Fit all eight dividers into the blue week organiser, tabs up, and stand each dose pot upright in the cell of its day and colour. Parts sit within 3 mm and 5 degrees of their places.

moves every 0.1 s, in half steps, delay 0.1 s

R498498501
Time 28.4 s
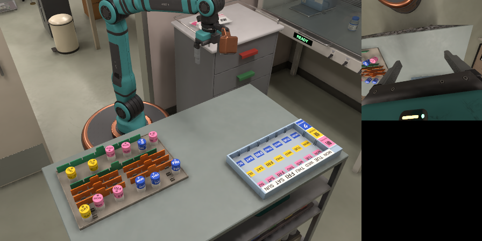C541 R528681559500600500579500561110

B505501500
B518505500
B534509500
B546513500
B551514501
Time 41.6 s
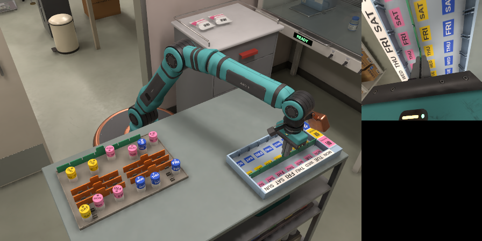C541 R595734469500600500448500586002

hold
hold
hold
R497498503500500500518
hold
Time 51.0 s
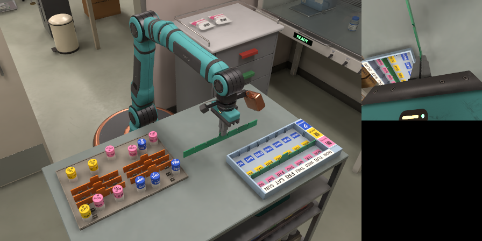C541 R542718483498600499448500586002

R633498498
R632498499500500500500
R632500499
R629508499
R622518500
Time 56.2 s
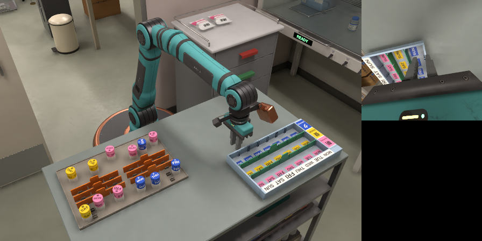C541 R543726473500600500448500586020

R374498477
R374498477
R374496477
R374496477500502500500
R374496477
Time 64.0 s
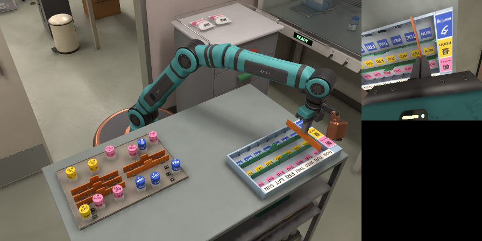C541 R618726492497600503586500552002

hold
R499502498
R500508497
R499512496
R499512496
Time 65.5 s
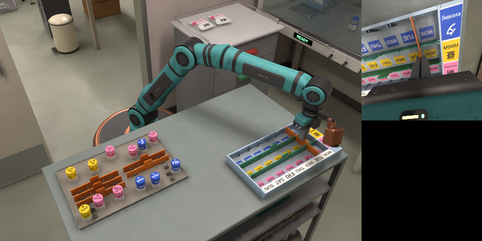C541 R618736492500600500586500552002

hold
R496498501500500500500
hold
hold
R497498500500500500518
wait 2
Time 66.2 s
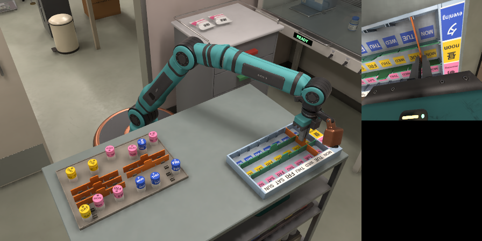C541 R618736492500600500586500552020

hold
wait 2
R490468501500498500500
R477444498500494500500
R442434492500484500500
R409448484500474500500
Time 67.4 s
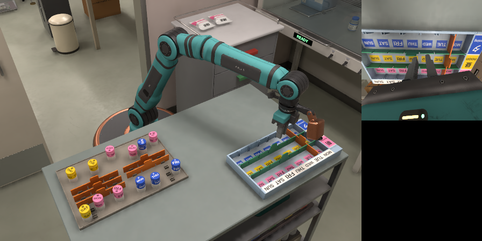C541 R589726486500600500566500575020

R368498477500462500500
R370496478500462500500
R369496481500464500500
R371496480500464500500
R370498478500464500500
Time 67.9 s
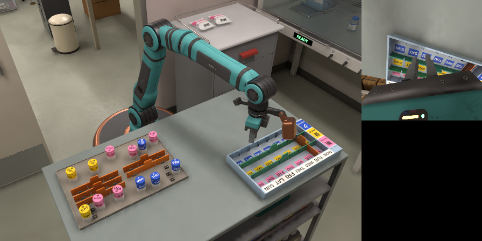C541 R560726481500600500542500591020

R370498478498462501500
R370498478498462501500
R371496480498462501500
R371496480500464500500
R371498480501464502500
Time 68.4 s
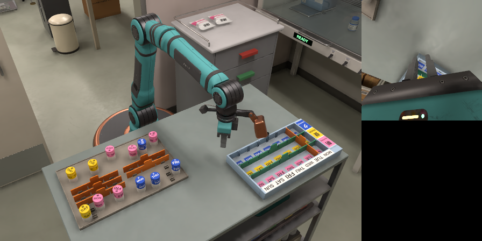C541 R532726476500600500514500599020

R371498480501464502500
R371498480500462503500
R371496480498462501500
R369496481498462501500
R371498480500464500500
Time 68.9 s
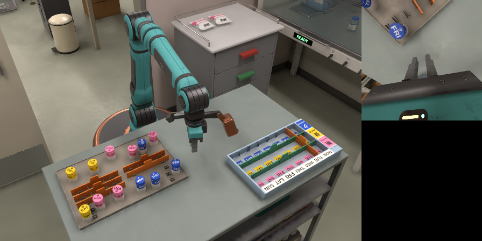C541 R506726471500600500488500599020

R371498480500464500500
R372498481500464500500
R372498481500462503500
R378500482500464503500
R398508483500470503500
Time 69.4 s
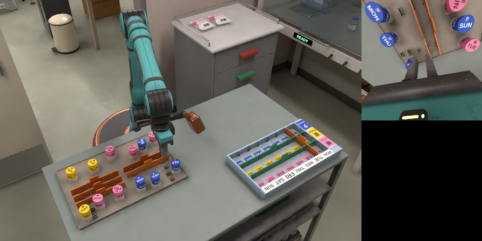C541 R478726467501600500461500592020

R424514489498478501500
R458512494
hold
hold
R500498503501500502500
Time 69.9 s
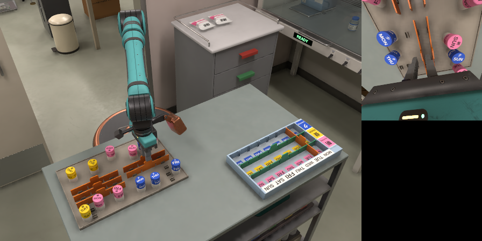C541 R465728464500600500449501586020

hold
hold
R501520502
R503540503
R503546503
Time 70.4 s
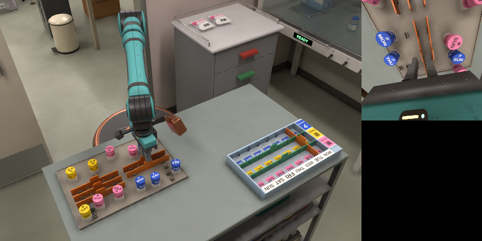C541 R465730464500600500449500586020

R501530504
R500512503
R500502503
hold
R500498503499500498480
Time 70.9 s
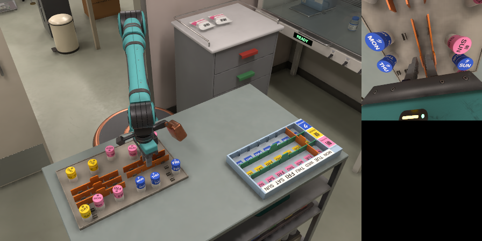C541 R465736464500600500449500586020

hold
hold
hold
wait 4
R504498505
hold
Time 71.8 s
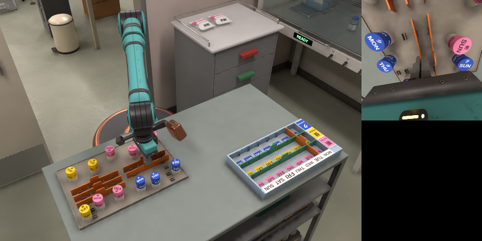C541 R465736464500600500449500586002

hold
hold
hold
R503466503
R508436503500502500500
R536412508498512501500
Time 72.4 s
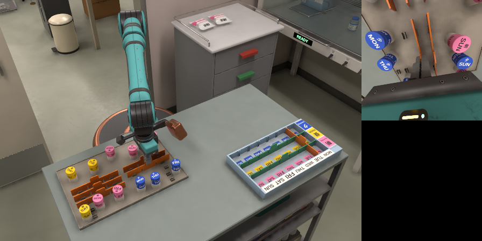C541 R465734464500600500449500586002

R569416512498522501500
R602438517500532503500
R621462520500536500500
R630484522500540500500
R633492522500542500500
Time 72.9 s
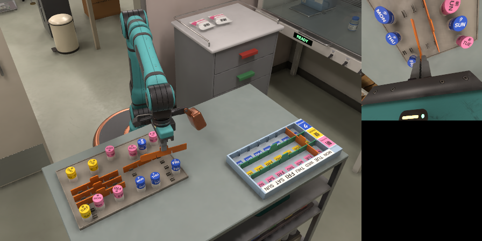C541 R484720467499600500467500595002

R636496522500542500500
R635498521500542500500
R635498521499542498500
R633500522500542500500
R633498522500542500500
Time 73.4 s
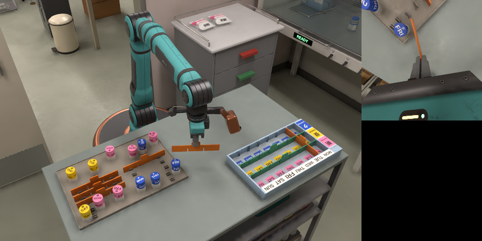C541 R513720471498600500500500600002

R633498522500540500500
R635498521500540500500
R633498522500542500500
R633498522500542500500
R633496522500542500500
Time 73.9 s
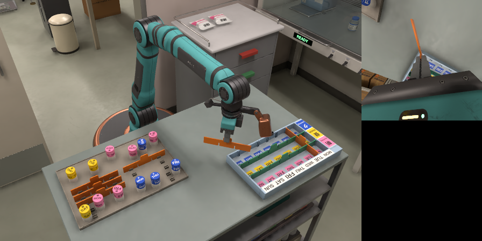C541 R546720476497600501534500594002

R633498522500542500500
R632498521500542500500
R632498521500542500500
R632498521500542500500
R633498522500542500500
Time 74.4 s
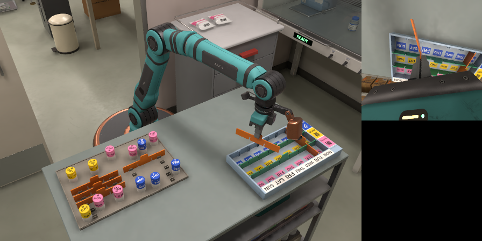C541 R575720481497600502562500578002

R633500522500542500500
R632504521500540500500
R625514519502538499500
R598528515502530499500
R566538512502522499500
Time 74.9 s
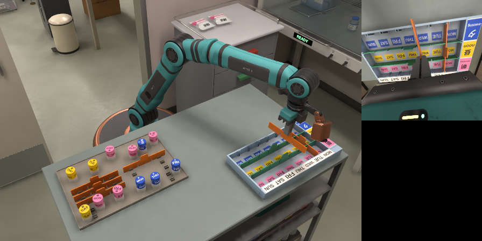C541 R604722485497600503583500556002

R531528505
R511512504
hold
R496498501500500500500
hold
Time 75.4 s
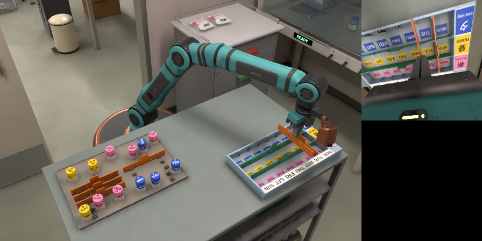C541 R608726486498600504585500552002

R497498500
hold
R497496500
R496496498
hold
hold
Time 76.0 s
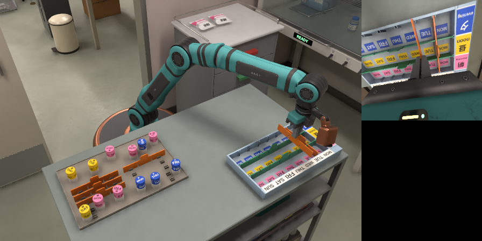C541 R608726486497600504585500552002

hold
R494496502
R495498504
R494502502
R497508500
R499512498
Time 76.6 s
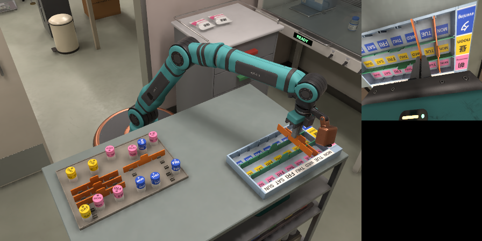C541 R607727486498600504585500552002

R500510497
R500510497
R499508498
R497510500499502498500
R496512501495502497500
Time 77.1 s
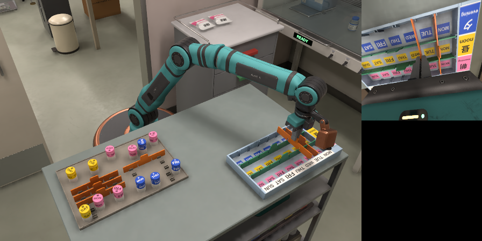C541 R608730486497600504585500552002

R497516503493500495500
R497520503493500495500
R497524503
R496524501
R496518501
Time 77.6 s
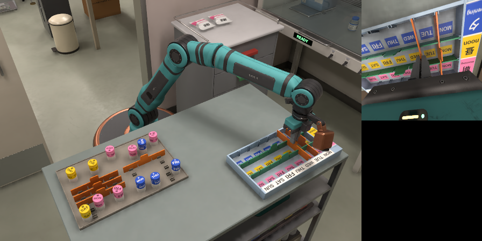C541 R607735486500600500586500551002

hold
hold
hold
R498498501500500500518
hold
hold
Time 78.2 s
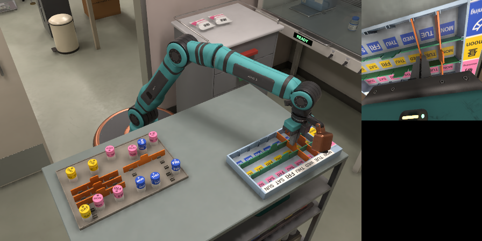C541 R607736486500600500586500551007

hold
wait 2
R490468498500498500500
R477444498500494500500
R442434495500482500500
R406448492500472500500
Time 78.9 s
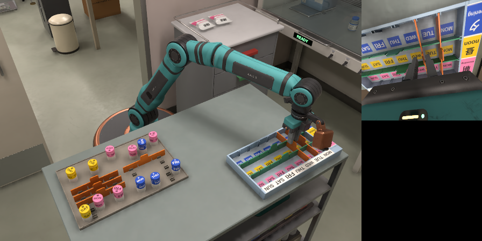C541 R606731486500600500585500553020

R377470490500464500500
R368484488500462500500
R366494489500460500500
R365498488500460500500
R365498488500460500500
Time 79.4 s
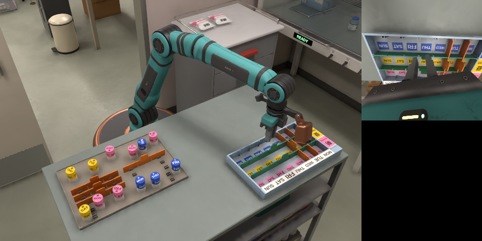C541 R580726483500600500567500574020

R366496489500460500500
R368496488500460500500
R366498489498460501500
R366498489498460501500
R366498489498460501500
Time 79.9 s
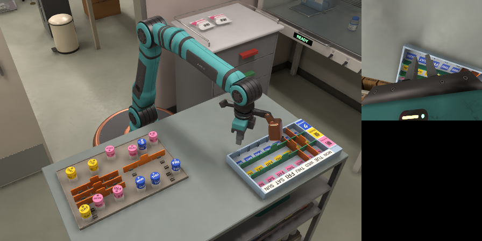C541 R547726480500600500538500593020

R368496488500460500500
R368496488500460500500
R366496489501460502500
R367498491500460503500
R367498491500460503500
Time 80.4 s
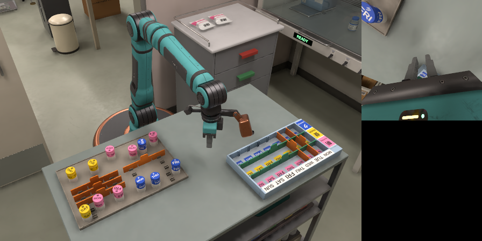C541 R518726477500600500508500600020

R369498489500460500500
R366498489500460500500
R368496488500460500500
R367498491498460501500
R369496489498460501500
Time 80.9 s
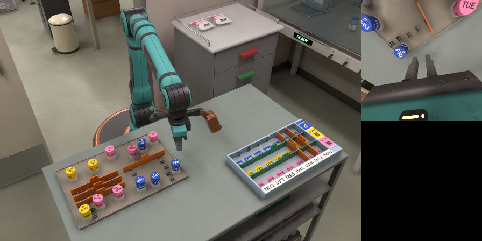C541 R492726474501600500480500598020

R369498489500460503500
R373500488500460503500
R393508493500468503500
R419514496498476501500
R456512498
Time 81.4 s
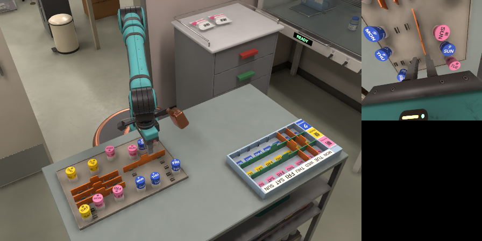C541 R465727472500600500453500588020

R482506500501494502500
R496500501501498502500
hold
hold
R503496503
hold
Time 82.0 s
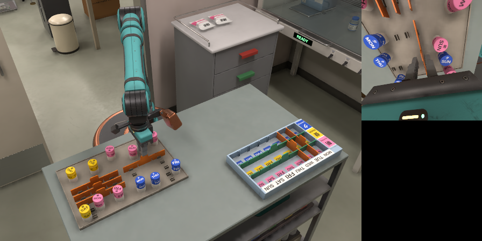C541 R461729471500600500449500586020

R504496505
R504496505
hold
hold
hold
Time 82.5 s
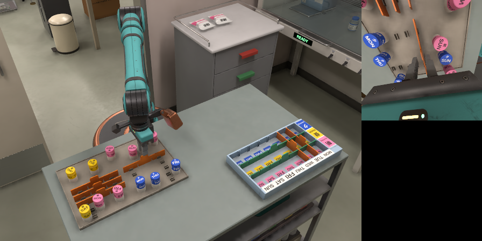C541 R462728471500600500449500586020

R501520504
R503540503
R503546503
R501532502
hold
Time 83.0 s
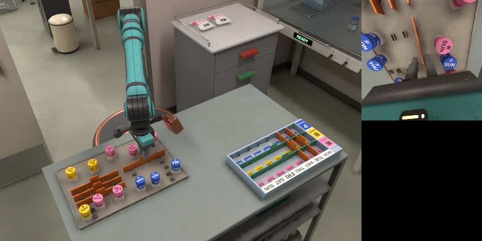C541 R462735471500600500449500586020

hold
hold
R500498503499500498480
hold
hold
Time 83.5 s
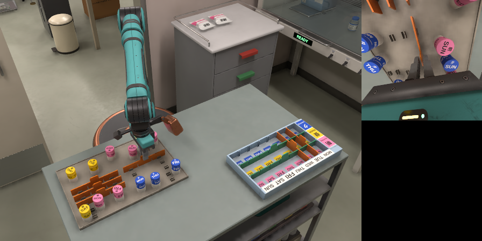C541 R462736471500600500449500586002

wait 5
R498498501
hold
hold
hold
R500470503
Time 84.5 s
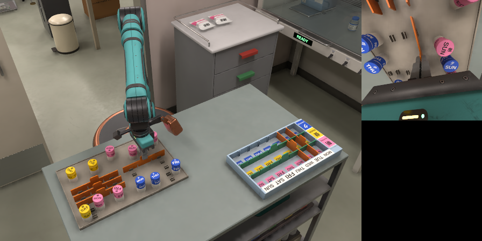C541 R461736471500600500449500586002

R501438502
R504400502498502501500
R512386505500504503500
R545400506501516502500
R582428509500526500500
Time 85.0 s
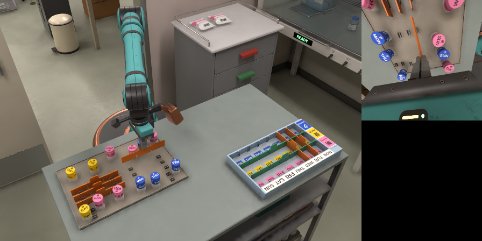C541 R464718472500600500452500588002

R613464508500536500500
R627486509498540501500
R628498508498542501500
R630502509500542500500
R630504509500542500500
